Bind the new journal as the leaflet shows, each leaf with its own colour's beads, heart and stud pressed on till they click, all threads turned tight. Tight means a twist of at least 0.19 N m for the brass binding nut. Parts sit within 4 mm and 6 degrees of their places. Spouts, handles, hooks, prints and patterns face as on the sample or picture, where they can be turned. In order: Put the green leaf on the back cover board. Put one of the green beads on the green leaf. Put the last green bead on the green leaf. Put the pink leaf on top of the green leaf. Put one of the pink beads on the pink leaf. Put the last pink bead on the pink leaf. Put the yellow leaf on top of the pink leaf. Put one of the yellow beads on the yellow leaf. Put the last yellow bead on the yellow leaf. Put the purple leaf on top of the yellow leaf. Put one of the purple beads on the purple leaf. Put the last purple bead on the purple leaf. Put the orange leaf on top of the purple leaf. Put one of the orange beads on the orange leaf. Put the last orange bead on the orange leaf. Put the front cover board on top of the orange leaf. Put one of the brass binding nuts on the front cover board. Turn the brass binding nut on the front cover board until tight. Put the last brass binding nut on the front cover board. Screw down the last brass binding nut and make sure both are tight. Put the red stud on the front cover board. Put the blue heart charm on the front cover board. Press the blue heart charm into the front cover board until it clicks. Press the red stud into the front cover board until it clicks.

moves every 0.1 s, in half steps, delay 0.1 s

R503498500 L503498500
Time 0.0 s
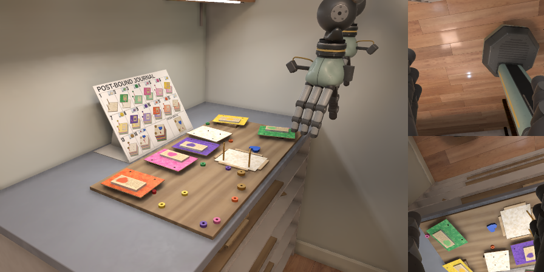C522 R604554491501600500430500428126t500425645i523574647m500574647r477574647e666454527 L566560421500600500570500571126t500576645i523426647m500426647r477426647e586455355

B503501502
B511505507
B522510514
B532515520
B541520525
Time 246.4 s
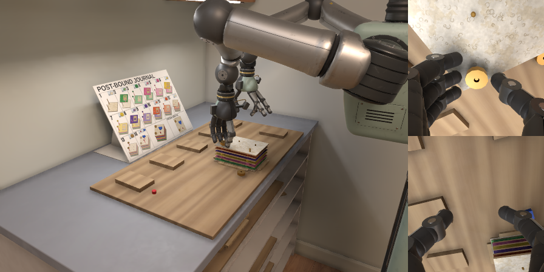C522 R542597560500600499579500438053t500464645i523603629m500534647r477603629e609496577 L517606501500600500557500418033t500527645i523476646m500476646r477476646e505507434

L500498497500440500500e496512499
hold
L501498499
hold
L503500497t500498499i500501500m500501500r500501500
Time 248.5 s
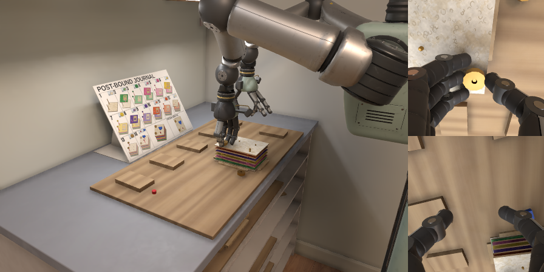C522 R542597560500600499579500438053t500464645i523603629m500534647r477603629e609495577 L517606501501600500423501436021t500518644i523486645m500480647r477486645e509497436

L503498500500604500500t500492498e518476513
L504498499500604500500
L503498497500604500500t500493498
L503498497500604500500t500494498i500499500m500507498r500499501e507494507
L501498499500604500500t500495499m500506499
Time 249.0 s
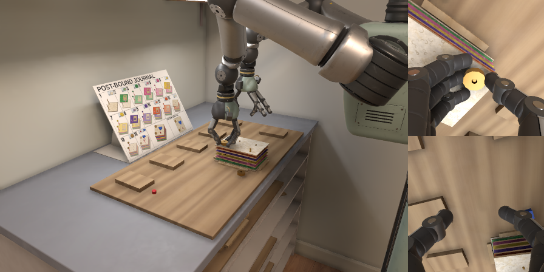C522 R542597560500600499579500438053t500464645i523603629m500534647r477603629e609496577 L517606501501600500402501519021t500518645i523487645m500480647r477487645e513491439

L501500499499604499500t500496499i500498501m500505499r500498501e500504506
L503498497500604500500t500497499i500498501
L503500497500604500500t500498499i500498501m500504498r500498500e497508503
L501500496500604500500t500499500i500498501m500504499
L501498496500604500500m500503499r500498500e500504503
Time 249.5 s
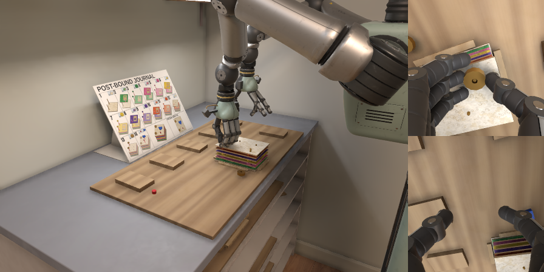C522 R542597560500600499579500438053t500464645i523603629m500534647r477603629e609496577 L517606502501600500469500595022t500520645i523484646m500480647r477484646e514491439

L501498496500604500500t500497499i500499500m500504499r500499500e496508501
L501500496500604500500t500495498e497508503
L501500496500604500500e500504503
L501498496499604501500i500501500r500501500e501502504
L501498496500604500500t500494498m500505498r500502500e500504503
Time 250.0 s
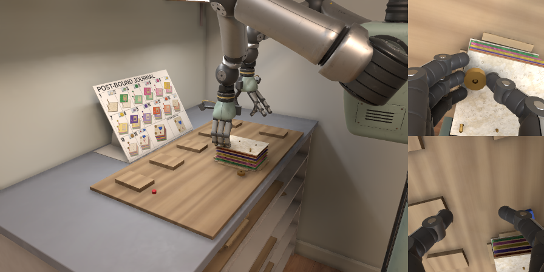C522 R542597560500600499579500438053t500464645i523603629m500534647r477603629e609495577 L517606502500600500562500578021t500520645i523484646m500480647r477483646e513491439

L500500497499604499500t500493498i500502499m500506498e500502503
L499498496500604500500
L499498496500604500500
L499498496500602500500t500494498
L497498497500598500500m500505499
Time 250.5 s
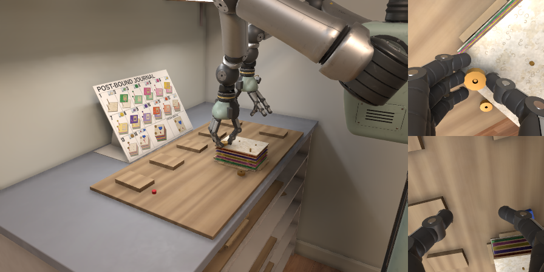C522 R542597560500600499579500438053t500464645i523603629m500534647r477603629e609495577 L517606501500600500600500492021t500519645i523485645m500481647r477485646e516488440

L497498497500562500500
L497498497
Lt500495499
Li500499501
L497498497500500500500t500496499m500504499
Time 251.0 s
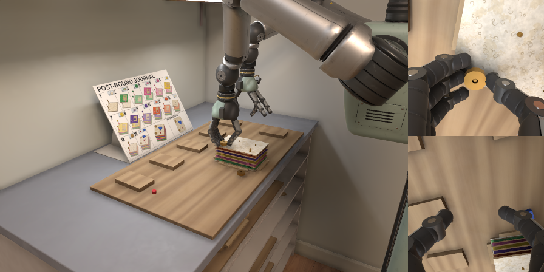C522 R542597560500600499579500438053t500464645i523603629m500534647r477603629e609495577 L517606501500600500594500465021t500520645i523485645m500481647r477485646e518486441

L497498497500504500500t500499500i500501500m500501500
Lt500500499i500501499m500499500
L499500496501492501500t500500499i500500499r500499500
L500500497501474501500t500501500i500498500m500499500r500498500
L500498497500438500500t500501500m500498500
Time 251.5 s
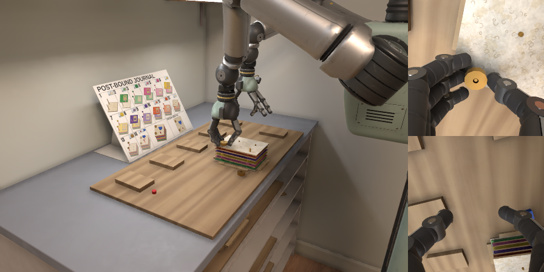C522 R542597560500600499579500438053t500464645i523603629m500534647r477603629e609495577 L517606501500600500596500471024t500521645i523485645m500480647r477485646e517486441

L500498497500406500500t500503500i500496500m500496500r500496500
L500498497501394501500t500505500i500493501m500495500r500493501
L501498499501392501500t500506500i500493501m500497500r500493501e483526494
L501498499500392500500t500503500
L501498499500392500500t500501500r500497500
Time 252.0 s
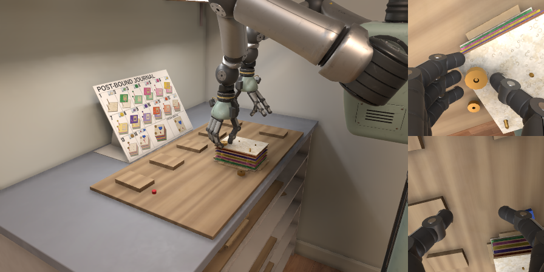C522 R542597560500600499579500438053t500464645i523603629m500534647r477603629e609496577 L517606501500600500572500569034t500527645i523477646m500475647r477477647e512493438

L501500499500392500500i500498500
L500500497501392501500e486526494
L501498496501390501500
L503498497500392500500
L501498499500394500500
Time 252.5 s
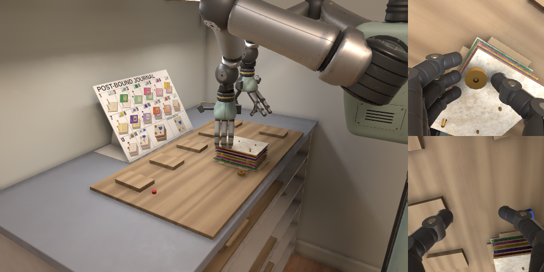C522 R542597560500600499579500438053t500464645i523603629m500534647r477603629e609496577 L517606501500600500489500599034t500527645i523476646m500475647r477476646e508500436

L501500499500390500500
L501500499500390500500e490524496
L500498497501390501500
L501498496501392501500
L501498496500392500500e499506501
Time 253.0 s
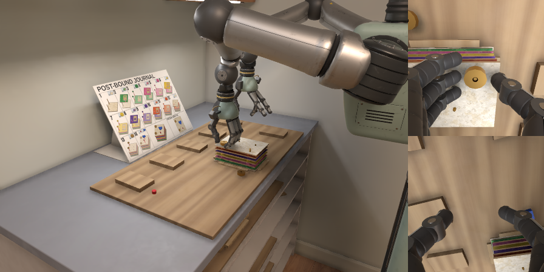C522 R542597560500600499579500438053t500464645i523603629m500534647r477603629e609496577 L517606501501600500409500542034t500527645i523476646m500475647r477476646e505508434

L501498499500392500500
L501498499500392500500e503498506
L501500496500390500500e501498501
L501496499501390501500e500502500
L501500499500390500500e501502504
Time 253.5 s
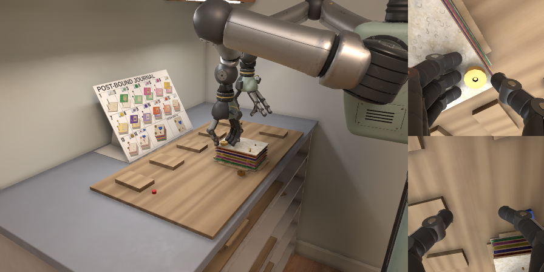C522 R542597560500600499579500438053t500464645i523603629m500534647r477603629e609496577 L517606501501600501417501444034t500527645i523476646m500475647r477476646e505507434

L501500496500392500500
L500498497501392501500e501498501
L500498497501392501500e501498501
L501496499500392500500e501498504
L503500497501390499500e500502503
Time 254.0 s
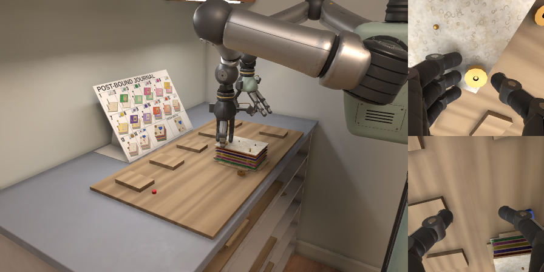C522 R542597560500600499579500438053t500464645i523603629m500534647r477603629e609495577 L516606501500600500504500400034t500527645i523476646m500475647r477476646e505507434

L500500497501390501500
L500498497500398500500
L500498497500436500500
L501498496500478500500
L503498497
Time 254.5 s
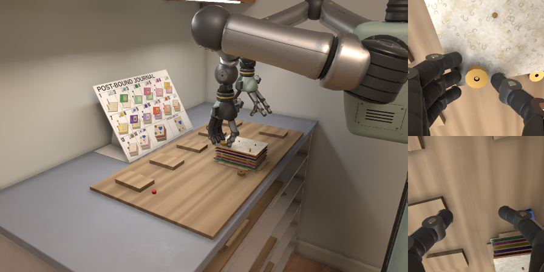C522 R542597560500600499579500438053t500464645i523603629m500534647r477603629e609495577 L516606501500600500568500426034t500527645i523476646m500475647r477476646e504510433

hold
Lt500498500i500501500m500503500r500501500
L501500499500502500500t500495500i500504500m500506500r500505500e503494503
L503500500500504500500t500495500
L504498499500506500500t500495500i500504500m500505500r500505500
L503498497500506500500t500498500i500501500m500501500r500501500
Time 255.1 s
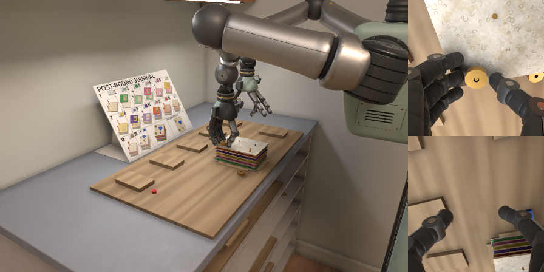C522 R542597560500600499579500438053t500464645i523603629m500534647r477603629e609496577 L517606502500600500566500425025t500523645i523479646m500480647r477480646e504509434

L501498499501506501500t500496499i500501500m500503499r500501500
L501500499501512501500t500493497i500502499m500505498r500502499
L501500499500548500500t500495498i500501499m500504498r500501499
L501498499500586500500t500494498i500502499m500505498r500502499
L501498499500604500500i500502500m500506499r500502500e510476507
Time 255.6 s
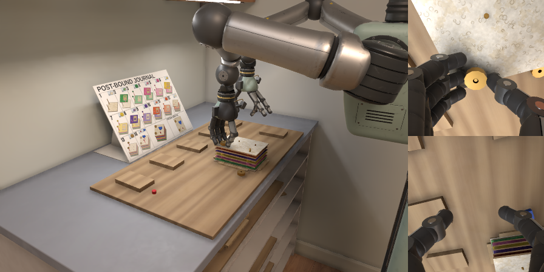C522 R542597560500600499579500438053t500464645i523603629m500534647r477603629e609496577 L517606501500600501544500410022t500521644i523481645m500480647r477482646e505508434

L500498497500606500500t500493498r500502500
L500498497499608499500i500502500m500507499r500502500
L501498499499606499500t500492498i500502500m500508498r500502500e511476509
L501498499500606500500t500491497r500502499
L501498499500608500500
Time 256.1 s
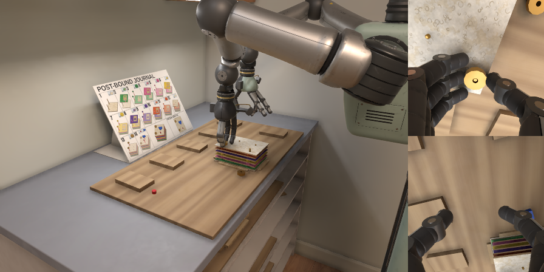C522 R542597560500600499579500438053t500464645i523603629m500534647r477603629e609496577 L517606501501600501448501415021t500520644i523484645m500481647r477485646e508500435

L503498497500608500500t500491497i500502499m500510497r500502499e516474513
L503498497500606500500
L503498497500608500500r500501500
L500498497500608500500i500501500e520474514
L500498497499608501500
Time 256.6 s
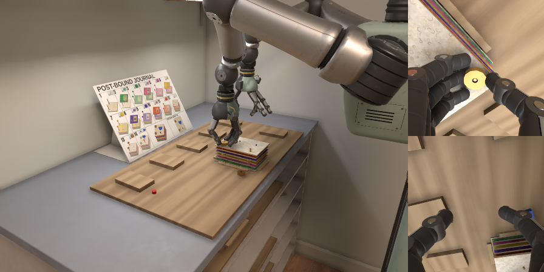C522 R542597560500600499579500438053t500464645i523603629m500534647r477603629e609495577 L517606501501600500400501500021t500519644i523485645m500481647r477487645e512493438

L500498497499606501500e508494509
L501498499500606500500
L500498497500608500500e499504501
L500498497500606500500t500493498i500499501m500508498
L500498497500606500500r500499501e499502501
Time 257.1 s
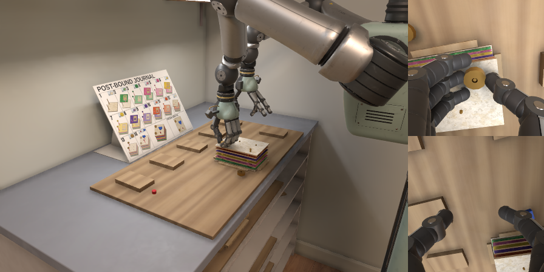C522 R542597560500600499579500438053t500464645i523603629m500534647r477603629e609496577 L517606501501600500447501585021t500519644i523486645m500480647r477487645e514491439

L501498496500606500500e494508500
L501500496500608500500t500494498e499504501
L500500497500608500500t500495498e501500501
L500498497500606500500t500498500i500498501m500506499r500498501e501500501
L500498497500606500500m500505499e499502501
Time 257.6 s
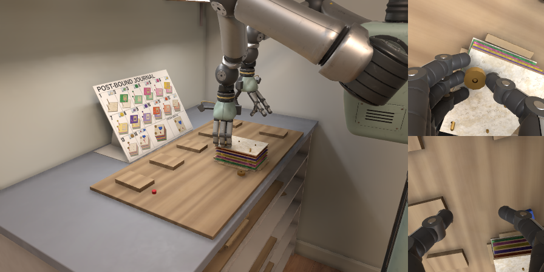C522 R542597560500600499579500438053t500464645i523603629m500534647r477603629e609496577 L517606501500600500551500586022t500520645i523484646m500481647r477485646e514491439

L500498497500608500500t500497499i500498500m500507498e501498501
L500500497500608500500m500505498r500499500e497506500
L500500497500608500500t500497499
L500500497500608500500m500504499
L500500497500600500500t500495499i500501500m500506499r500501500
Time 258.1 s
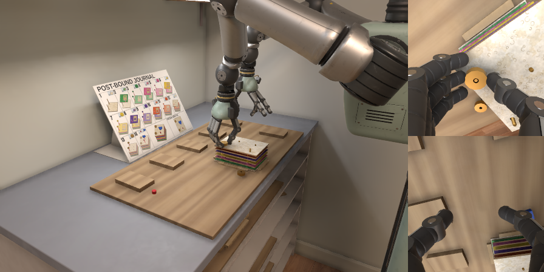C522 R542597560500600499579500438053t500464645i523603629m500534647r477603629e609495577 L517606502500600501600500501022t500521645i523483646m500482647r477484646e515489440

L501500496500562500500t500492497i500502499m500506498r500502499
hold
Lt500493498i500501500
hold
Lt500492498i500501500m500508498r500501500
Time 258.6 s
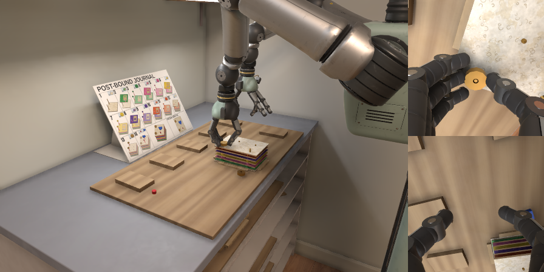C522 R542597560500600499579500438053t500464645i523603629m500534647r477603629e609496577 L517606502500600501597500474021t500520645i523484646m500482647r477485645e516488440

L499498496500502500500t500495499m500505499
L499498496500506500500t500499500i500500499m500501500r500499500
L497498497500502500500t500501500i500499500m500499500
L500500497500488500500i500498500r500498500
L500494497500480500500t500501499i500498500r500498500
L500482497i500497500m500498499r500498500
